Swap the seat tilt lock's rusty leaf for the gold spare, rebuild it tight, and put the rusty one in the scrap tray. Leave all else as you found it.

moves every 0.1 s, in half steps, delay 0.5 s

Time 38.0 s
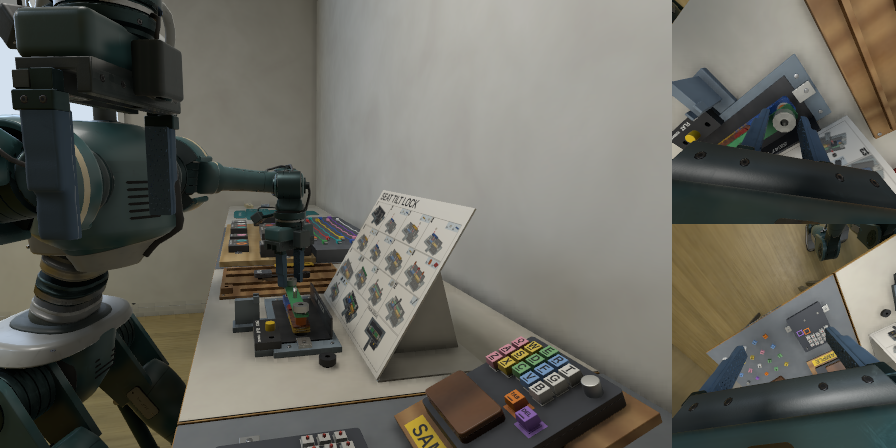C509 R461514328500600499510501600110e386470325 L476569479500600500573500569040e466518554

L500500500502608501500
L500500500502606501500
L500500500500606500500
L500500500501606498500e500494500
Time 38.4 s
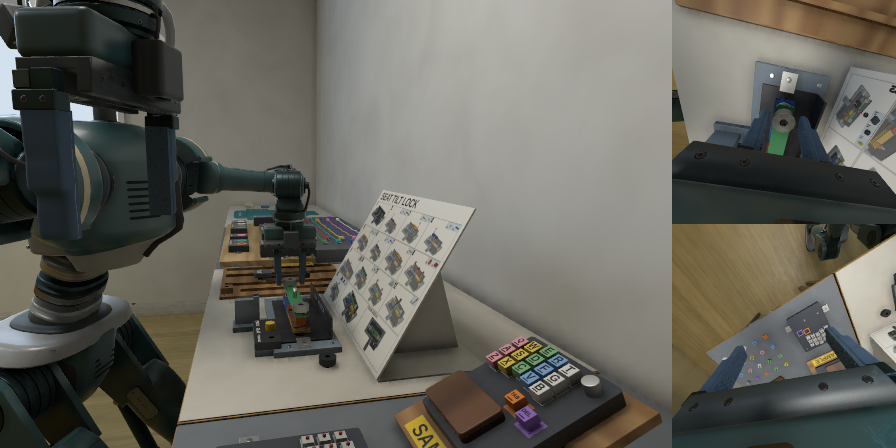C509 R461514328500600499510501600110e386470325 L476569479500600500600500499040e466517554

L500500500501606498500
L500500500500606500500
L500502500500606500500
L500500500500606500500
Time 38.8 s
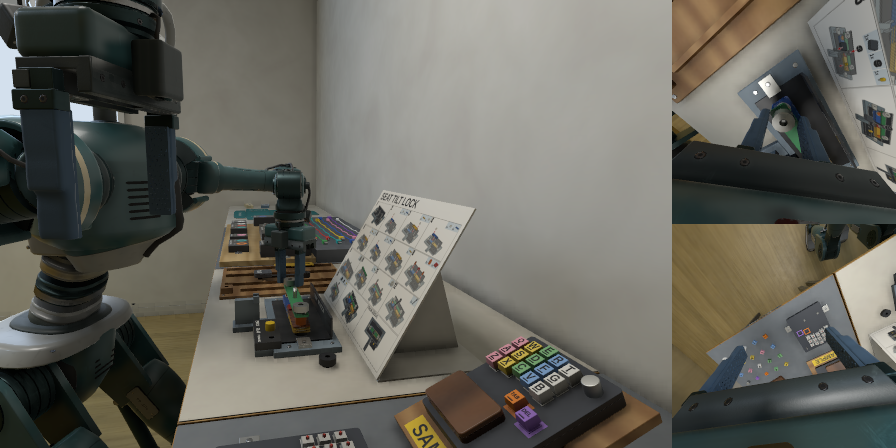C509 R461514328500600499510501600110e386470325 L476569479500600500571500430040e466517554

L500500500500600500500
L500500500500564500500e501494498
hold
L500498500500504500500
